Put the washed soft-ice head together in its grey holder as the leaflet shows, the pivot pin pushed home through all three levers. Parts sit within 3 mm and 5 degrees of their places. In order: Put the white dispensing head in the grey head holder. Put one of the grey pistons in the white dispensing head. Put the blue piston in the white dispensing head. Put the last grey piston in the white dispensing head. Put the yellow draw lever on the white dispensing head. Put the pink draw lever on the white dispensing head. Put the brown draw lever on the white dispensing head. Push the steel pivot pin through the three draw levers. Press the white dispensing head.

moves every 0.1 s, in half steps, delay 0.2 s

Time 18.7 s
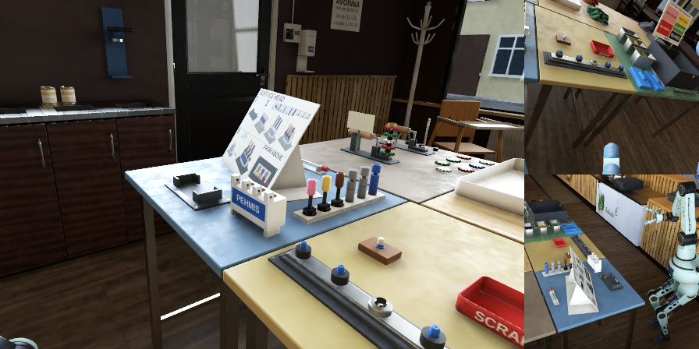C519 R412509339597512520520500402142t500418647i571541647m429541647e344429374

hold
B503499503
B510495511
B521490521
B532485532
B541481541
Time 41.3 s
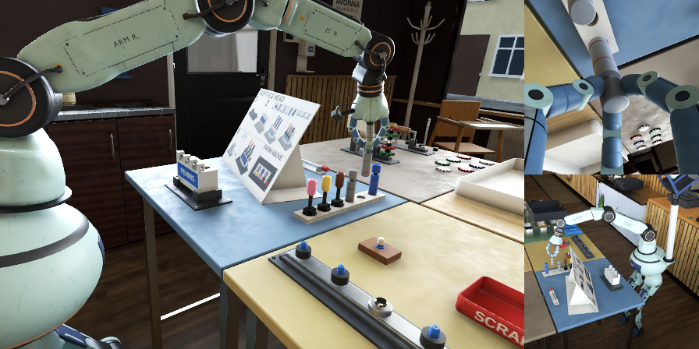C519 R572548471518593531515466593017t500485645i514508646m485509645e480475420

R444428458497472501500
R429452449497472501500
R416478445499472502500
R408496447499470502500
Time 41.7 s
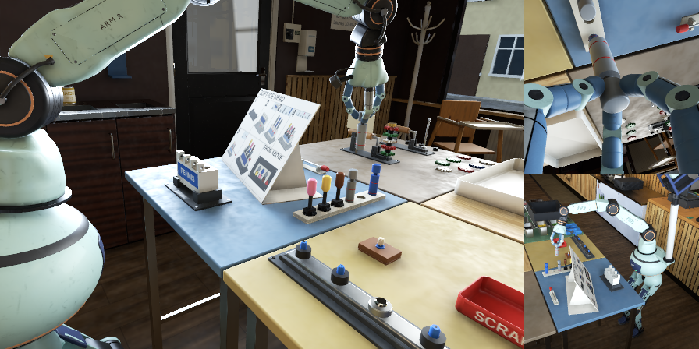C519 R564532465513594533500467594017t500485645i514508646m485509645e474464416

R403506457497470501500
R398510467497472501500
R395510479499472502500
R392510489497470501500
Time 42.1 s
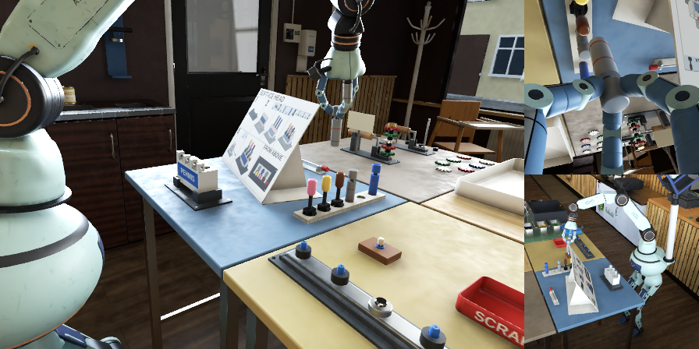C519 R541529453506594534477468592017t500485645i514508646m485509645e455444408

R391512497496470503500
R395512503496472503500
R394510510499470502500t500529481i461477463
R394510514499470502500
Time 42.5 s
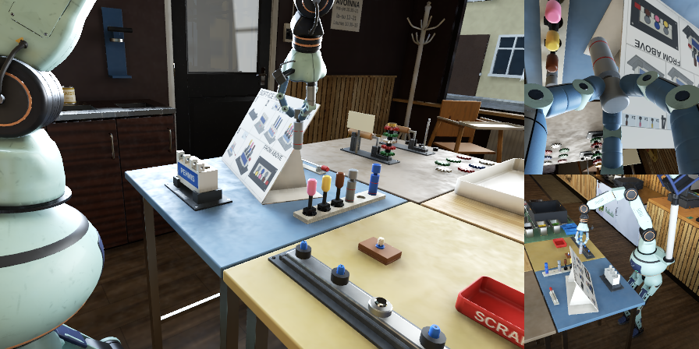C519 R517532451498594534458469585017t500485645i514508646m485509645e441436406

R394510518497472501500
R397510526497472501500
R398510534499470502500
R403508542498470504500
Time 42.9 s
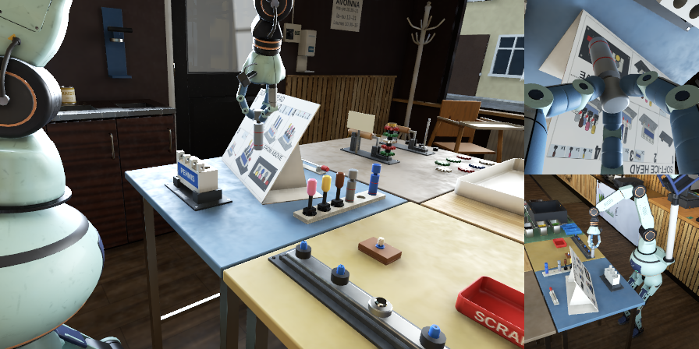C519 R497533454492594532442469576017t500485645i514508646m485509645e432432405

R407508551499472502500
R410508559499474502500
R414508565499476502500
R422508567501482503500
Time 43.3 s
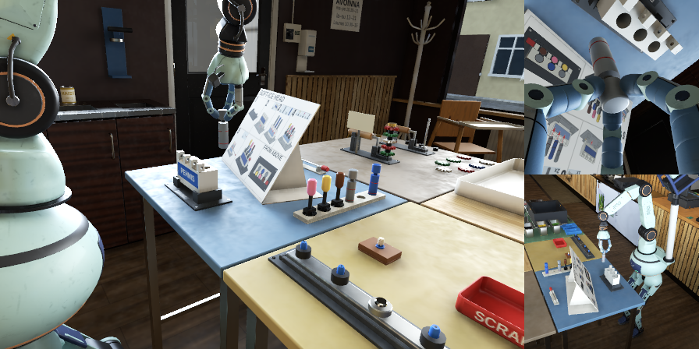C519 R475535463485595528427470562017t500485645i514508646m485509645e424429404

R432512565501488503500
R450526549502492501500
R469540532
R486540516
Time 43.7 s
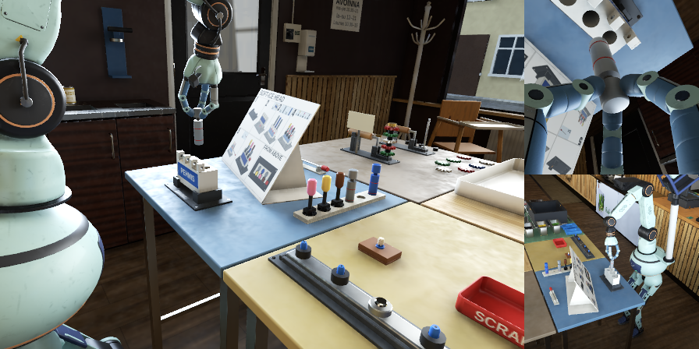C519 R456538478481595525419470550017t500485645i514508646m485509645e423430408

R497528505
R500514500
hold
R500500500
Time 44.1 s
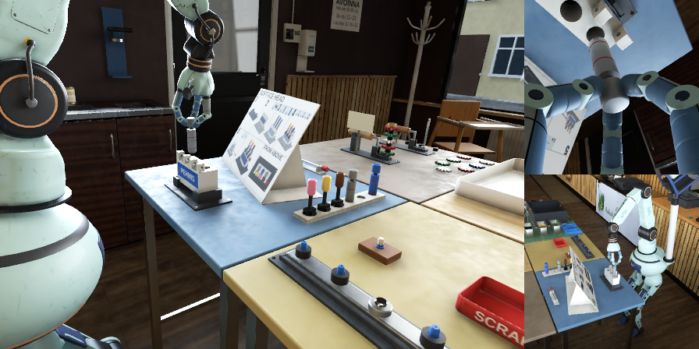C519 R453545481480595525419470550017t500485645i514508646m485509645e425431411

hold
R500502500
R502508501497500501500
R501512503496500500500
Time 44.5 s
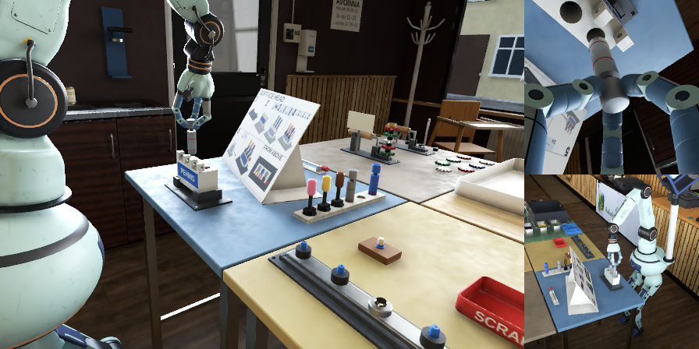C519 R453546481480595526419470550017t500485645i514508646m485509645e425431411

R500516504496500500500
R501518503
R502520501498500499500
R500522500i460478462m538481467
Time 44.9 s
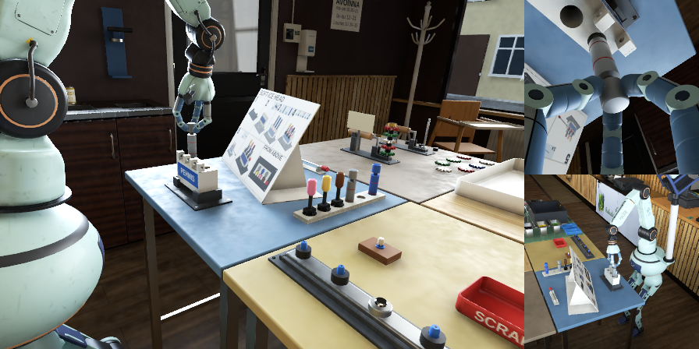C519 R453549482480595523419471550017t500485645i514508646m485509645e426432414

R500532500
R500540500
R500544500
R502544501
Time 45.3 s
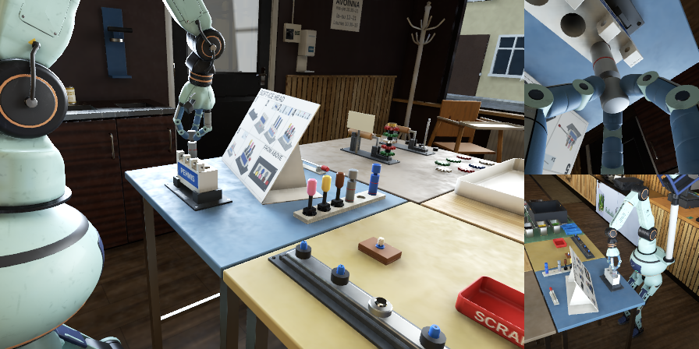C519 R453556482480595522419471551017t500485645i514508646m485510645e430435418

R500536500
R500526500
R500514500
hold
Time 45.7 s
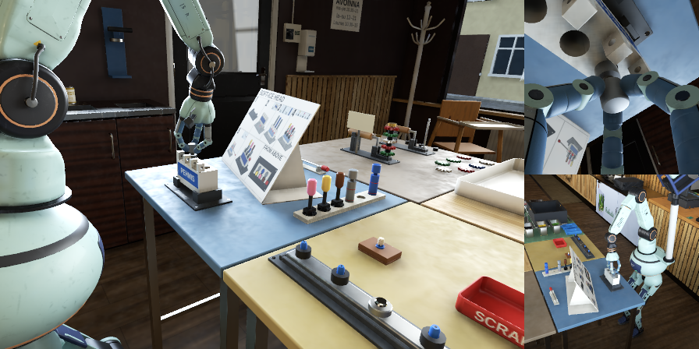C519 R454564482480595522419471551017t500485645i514508646m485510645e433437422

hold
Rt500522487i468482474m531484478
Rt500508496i487493493m512494494
Rt500499500i501500500m499500500
Rt500497500i502501500m498501500
Rt500495500i503502500m496502500
Rt500488501i510506500m490505501
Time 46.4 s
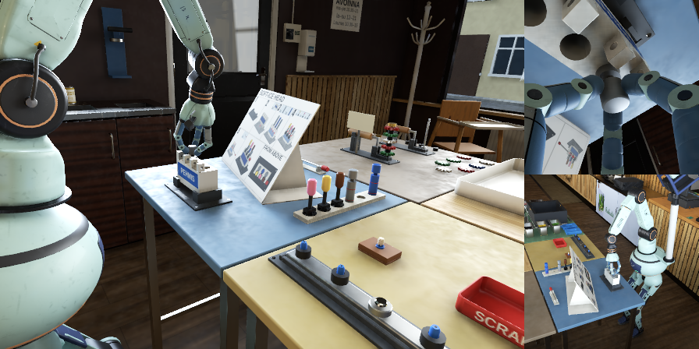C519 R454565482480595523419471551022t500483645i517510647m483511646e433438423

Rt500489501i510506500m490505501
Rt500493501i507504500m495502501
Ri502501500
hold
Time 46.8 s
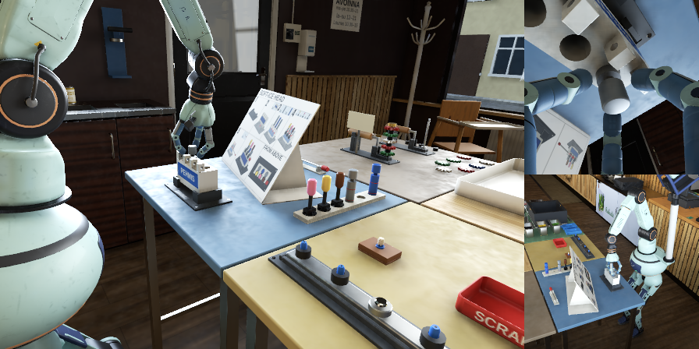C519 R454565482480595522419471551043t500471646i526515647m474516647e433438423

R500498500
R500482500
R503464499
R510448487
R522444473500502500500
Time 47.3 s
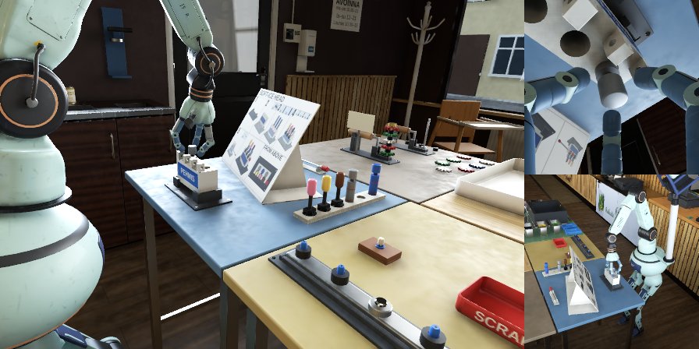C519 R454562482480595522419471551043t500471646i526515647m475515647e433437422

R541464451500506500500
R558486428500510500500
R567500419503514499500
R569502420503518499500
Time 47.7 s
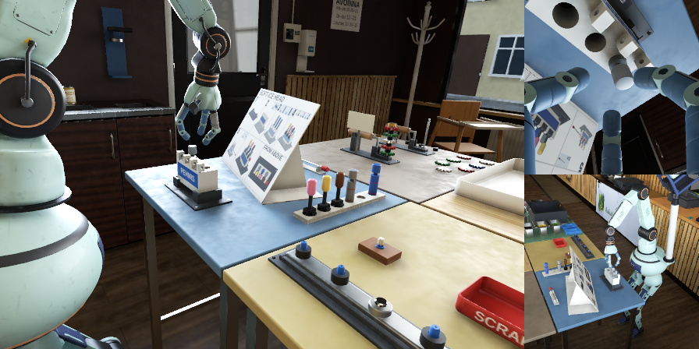C519 R461553473481595524420471553043t500471646i526515647m475515647e429433414

R573502424503522499500
R578502428504524497500
R585504436502524496500
R589504447502524496500
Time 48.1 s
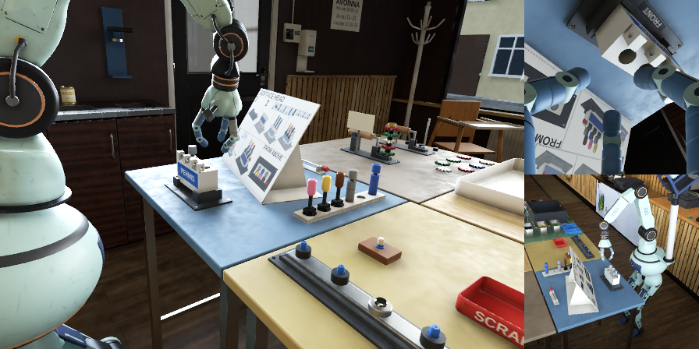C519 R476553456485594529429469563043t500471646i526515647m475515647e431432408

R595504459502524496500
R599502467504526497500
R601502477504526497500
R603504484504524497500
